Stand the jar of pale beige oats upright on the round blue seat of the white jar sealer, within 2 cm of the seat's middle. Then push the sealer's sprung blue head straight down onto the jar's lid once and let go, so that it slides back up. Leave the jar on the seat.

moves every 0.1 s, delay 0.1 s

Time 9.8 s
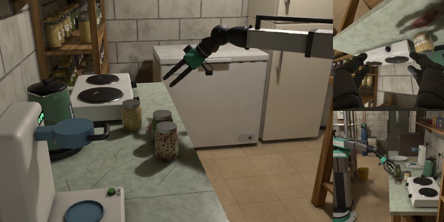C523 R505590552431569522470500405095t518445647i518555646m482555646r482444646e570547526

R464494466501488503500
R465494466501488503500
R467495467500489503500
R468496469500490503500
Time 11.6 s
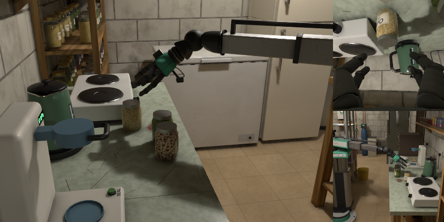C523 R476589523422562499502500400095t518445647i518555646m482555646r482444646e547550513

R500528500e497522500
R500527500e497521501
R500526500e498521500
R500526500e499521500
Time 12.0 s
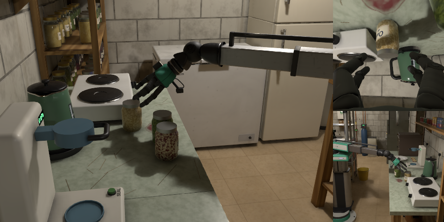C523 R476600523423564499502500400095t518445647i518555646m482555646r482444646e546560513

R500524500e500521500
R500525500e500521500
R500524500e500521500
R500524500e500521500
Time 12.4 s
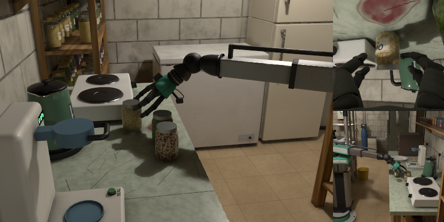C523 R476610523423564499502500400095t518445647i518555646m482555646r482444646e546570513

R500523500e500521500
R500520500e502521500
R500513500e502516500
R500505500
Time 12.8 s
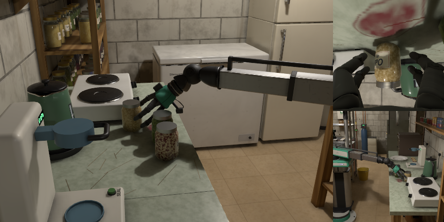C523 R476619523422563499502500400095t518445647i518555646m482555646r482444646e547580513

hold
hold
hold
R495500500t500507500i500495500m500495500r500505500
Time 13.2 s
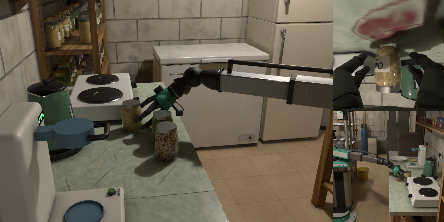C523 R476620523422562499502500400095t518445647i518555646m482555646r482444646e547582513

R490500500t500508500
R487501500t500506500i500495500m500495500r500505500
R486500500t500501500i500495500m500495500r500505500
R488500500i500495500m500495500r500505500
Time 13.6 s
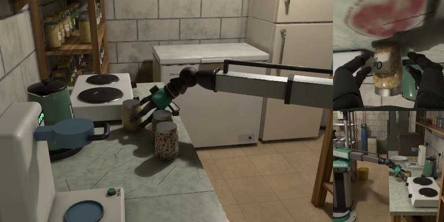C523 R472620523422563498502500400082t518452647i518550646m482550646r482450646e543582513

R492500500t500501500i500495500m500495500r500505500
Rt500502500i500495500m500495500r500505500
Rt500503500i500495500m500495500r500505500
Rt500503500i500495500m500495500r500505500
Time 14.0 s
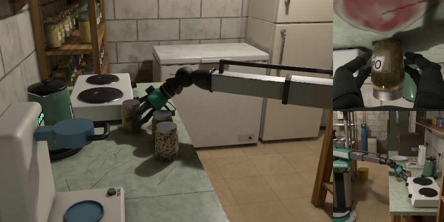C523 R469620523422562499502500400075t518453647i518544646m482544646r482455646e540582514

Rt500503500i500495500m500495500r500501500
Rt500504500i500495500m500495500
Rt500505500i500495500m500500501
Rt500500499i500501500m500501500
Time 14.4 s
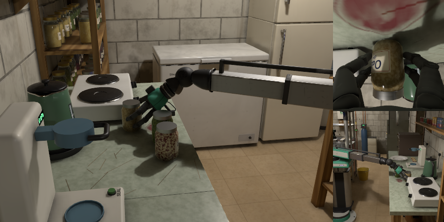C523 R469620523422562498502500400067t518457647i518540647m482541647r482456646e540582513

Rt500512498i500483497m500481497r500519498
Rt500525495i500464490m500464490r500537492
Rt500534491i500452482m500452482r500549484
hold
R500495500m500454483e500495500
R500487500r500547484e500487500
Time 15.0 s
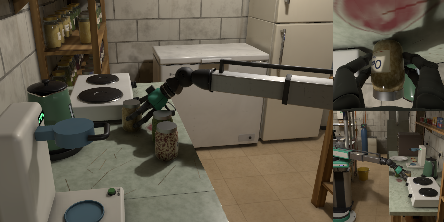C523 R469620523422562499502500400062t519459646i518538646m482538646r482459646e540582514

R500479499e500481500
R500475499e501479500
R500477500e501478501
R501483500e500484501
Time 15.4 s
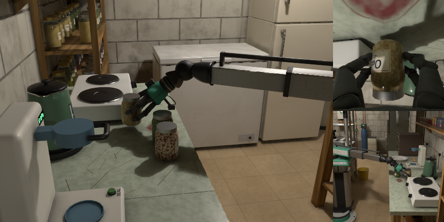C523 R469613523422562498502500400062t519459646i518538646m482538646r482459646e540574513

hold
hold
hold
hold
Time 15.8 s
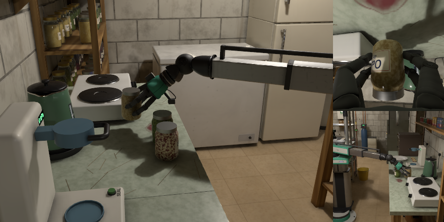C523 R469608523422562498502500400062t519459646i518538646m482538646r482459646e540570513

hold
R495499494500496500500
R489499487500492500500
R484499480500488500500
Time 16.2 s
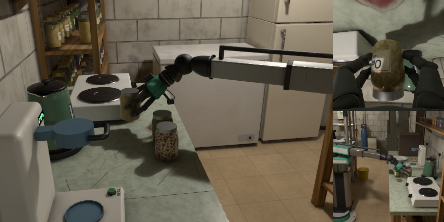C523 R467608521422562495506500400062t519459646i518538646m482538646r482459646e539570513

R482499474500484500500
R482499472500482500500
R483500471500482500500
R484499468500483500500
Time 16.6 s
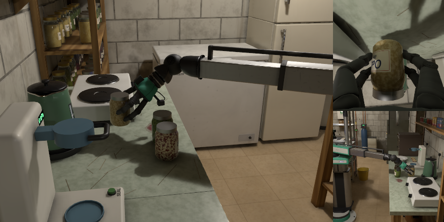C523 R459608509425562476530500405062t519459646i518538646m482538646r482459646e530570513

R484499464500483500500
R484499460500484500500
R484499457500486500500
R487499453500490500500
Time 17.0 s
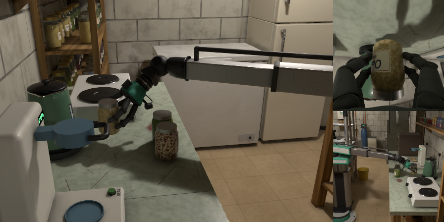C523 R452608491434562459553501415062t519459646i518538646m482538646r482459646e518570509

R489499452500495500500
R492499452500499499500
R494499452499503499500
R496499451499506500500
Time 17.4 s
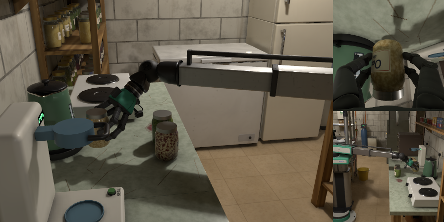C523 R447608469437563455558500419062t519459646i518538646m482538646r482459646e511570493

R497500450500508501500
R499500450500509501500
R500499450500510500500
R501499450500510500500
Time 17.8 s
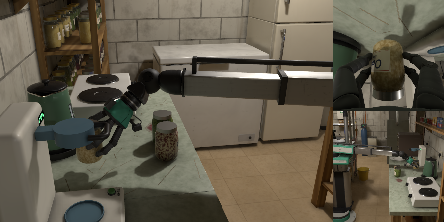C523 R446609447431563463547500412062t519459646i518538646m482538646r482459646e513570469

R503499450500510500500
R504500451500509501500
R506500450500508501500
R507500450500508500500
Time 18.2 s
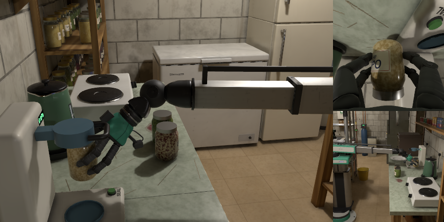C523 R447608425426562474534500406062t519459646i518538646m482538646r482459646e517570444

R509499452500508500500
R510499455500507500500
R511499459500506500500
R511499467500506500500
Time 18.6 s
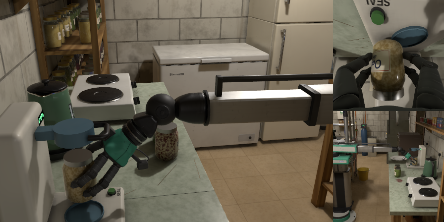C523 R451608404424562482523500403062t519459646i518538646m482538646r482459646e522570420

R510499475500505500500
R507499484500503500500
R504500491
R502500496
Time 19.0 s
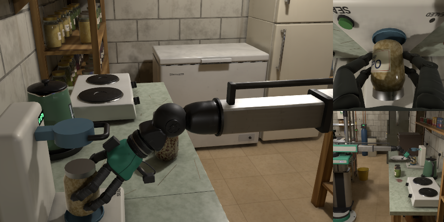C523 R454608394423562487516500401062t519459646i518538646m482538646r482459646e527570406

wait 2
R500499500
hold
R501501500
R501507500e500507500
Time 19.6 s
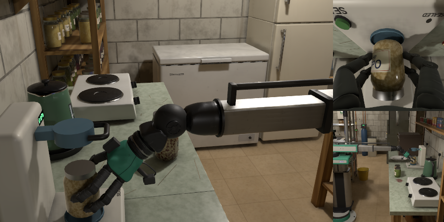C523 R455608394423562487516500401062t519459646i518538646m482538646r482459646e527570405

R500511500e500512500
R500510500e500511500
R501504501500501500500
hold
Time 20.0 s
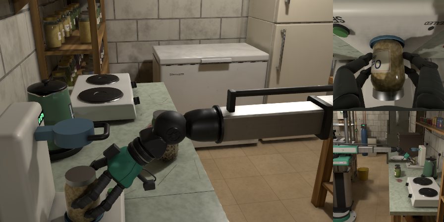C523 R455612394423562487516500401062t519460646i518538646m482538646r482459646e527574405

R500500500
hold
hold
R500501500t500521496i501468492m501468492r501532492
Rt500505499i500492499m500492499r500508499
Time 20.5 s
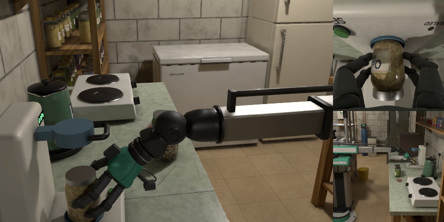C523 R455612394423562488516500401062t519460646i518538646m482538646r482459646e527574405

Rt500499500i500501500m500501500r500499500
Rt500498500i500502500m500502500r500498500
Rt500497500i500503500m500503500r500498500
R500500500t500496500i500506500m500506500r500496500
Rt500488500i500515500m500515500r500487500
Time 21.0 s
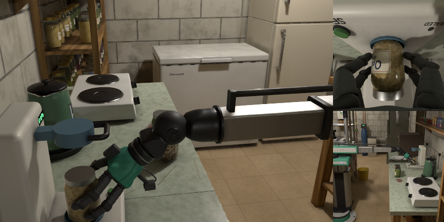C523 R455612394423563488516500401068t519456646i518541646m482541647r482455646e527574405

Rt500490501m500513500r500489500
Ri500508500m500508500r500494500
hold
hold
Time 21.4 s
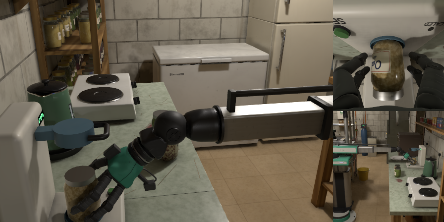C523 R455612394423563488516500401093t519445647i518554646m482555647r482445647e527574405

hold
R502500500
R509500501
R519499503500500501500
R529495505499500503500
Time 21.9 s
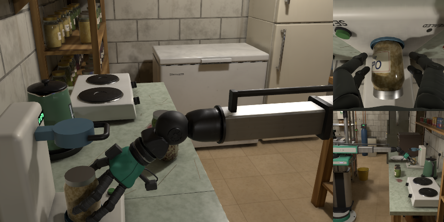C523 R456612394423563488516500401094t519445647i518555646m482555647r482445647e529574405

R535490506499500506500
R537487506499500508500
R534487505499500508500
R528491504499500505500
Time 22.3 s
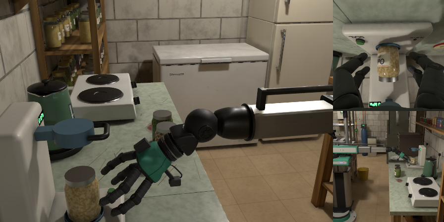C523 R471608396418556487516500401094t519445647i518555646m482555647r482445647e546574408

R520496503499500503500
R510499502
hold
hold
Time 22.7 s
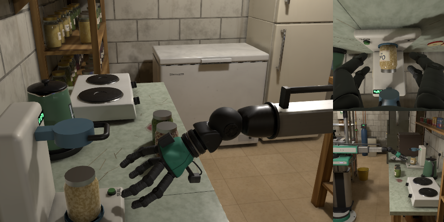C523 R480606398415552487516500401094t519445647i518555646m482555647r482445647e557574410

hold
R500499500
R500496500e500496500
R500489500e500489500
R500482500e500482500
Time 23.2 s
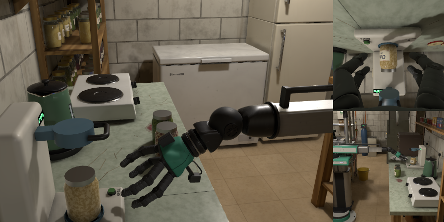C523 R480605398415551487516500401094t519445647i518555646m482555647r482445647e557573410

R500477500e501479500
R500473500e502479501
R500473500e502479501
R500475500e501479500
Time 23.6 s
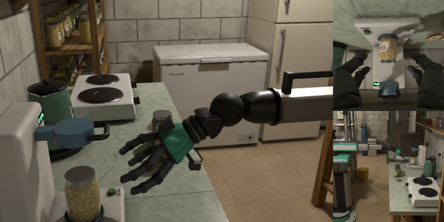C523 R480594398415550486516500401094t519445647i518555646m482555647r482445647e557562410

R500475500e501479500
R500476500e500479500
R500477500e500479500
R500476500e500479500
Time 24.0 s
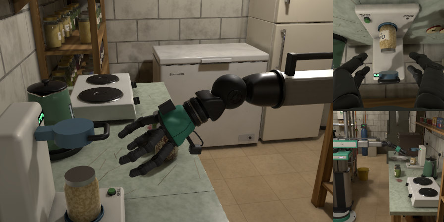C523 R480585398414550486516500401094t519445647i518555646m482555647r482445647e557554410

R500476500e501479500
R500476500e501479500
R500478500e500479500
R500483500e498480500
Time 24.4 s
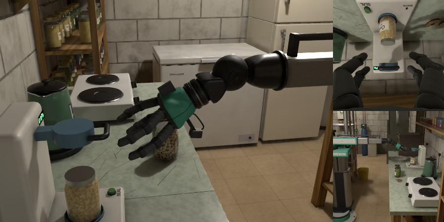C523 R480575398414550486516500401094t519445647i518555646m482555647r482445647e557544410

R500491500e498488500
hold
hold
hold
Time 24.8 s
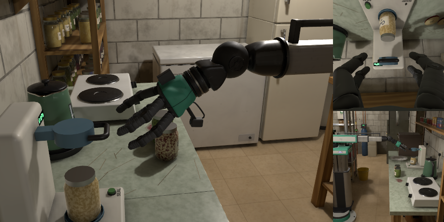C523 R480571398415551486516500401094t519445647i518555646m482555647r482445647e557539410

hold
R497500500t500506500i500495500m500497500r500504500
R493500499t500513500i500487500m500489500r500512500
R490500498i500487500m500489500r500512500
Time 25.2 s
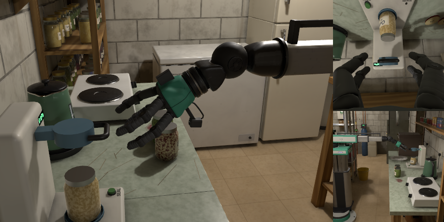C523 R479571398415551487516500401087t519449647i518552646m482553647r482447647e556539410

R489500498i500487500m500489500r500512500
R490500499t500503500i500488500m500488500r500512500
R491500499t500503500i500488500m500488500r500512500
R493500499t500505500i500488500m500488500r500512500
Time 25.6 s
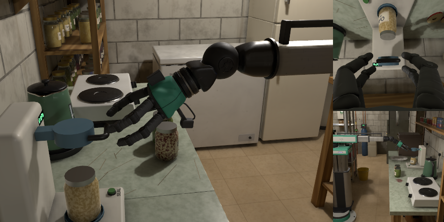C523 R475571397415551487516500401061t519458647i518535646m482538647r482463647e552539409

R495500499t500511500i500488500m500488500r500512500
Rt500512500i500488500m500487500r500512500
Rt500512500i500495500m500489500r500507500
Rt500513500i500495500m500494500r500505500
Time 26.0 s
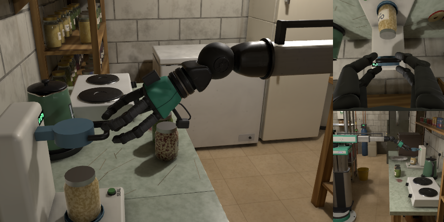C523 R473571397415551487516500401035t519470647i518521647m482524647r482477647e550539409

Rt500504499i500495499m500495498r500506499
Rt500512495i500479492m500480492r500521492
Rt500505498i500495498m500494498r500506498
R500504500t500513497i500487495m500486495r500513495e500504500
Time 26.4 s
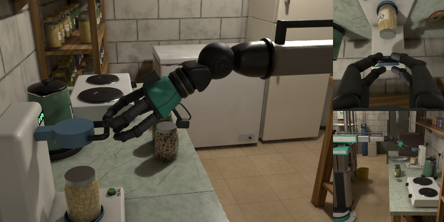C523 R473571397415551487516500401009t519483644i518509643m482509643r482491643e550539409

R500512500t500495502i500508503m500507503r500493503e500511500
R499520500t500495503i500510504m500510504r500490504e499518500
R499525500m500511504e498522500
R500529500m500507502r500491503e497522500
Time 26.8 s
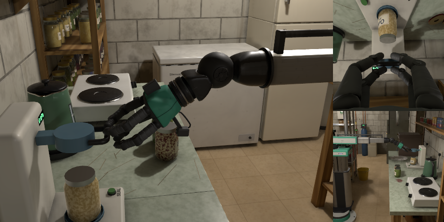C523 R473577397415551487516500401016t519482646i518514645m482514645r482487645e549544409

R500527500m500505501r500494502e498521500
R500525500m500504501e499521500
R500525500r500496501e499521500
R500524500e499521500
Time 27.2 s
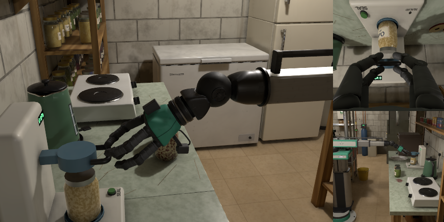C523 R473588397416553487516500401020t519482647i518517646m482519647r482482647e549554409

R499519500e501521501
R499511500e501513501
hold
Rm500501501r500499501
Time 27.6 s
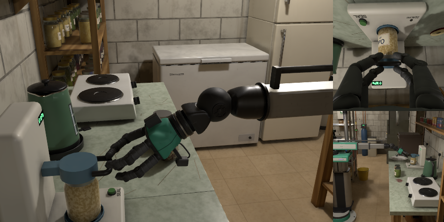C523 R473593397415550486516500401020t519481647i518517646m482519647r482481647e550563409

hold
Rm500500501
Rr500499500
R502501500500500500500
R506498501500500502500r500500499
R511498502r500501500
